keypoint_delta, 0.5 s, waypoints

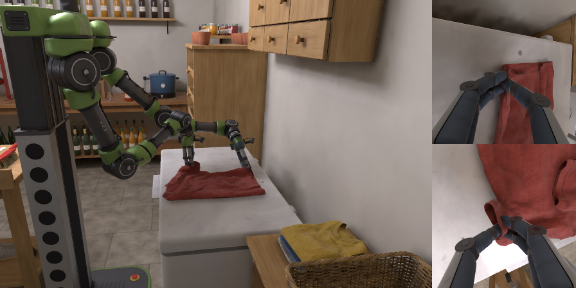R -116 571 1382, 10 99 -12, -22 -10 -97, 0, tips 0 -5 144, 12 2 147, -12 2 146. L 157 588 1385, 34 80 -49, -2 -52 -85, 0, tips 0 5 146, 12 -4 147, -12 -5 147. Base. Camera 1484, 0 32 95, 100 -1 0

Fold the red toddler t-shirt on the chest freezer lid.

R504469452500499526504503525t500525484i500478487m500479488 L504482469499521536497515539t500471480i500524487m500521488 B500500500
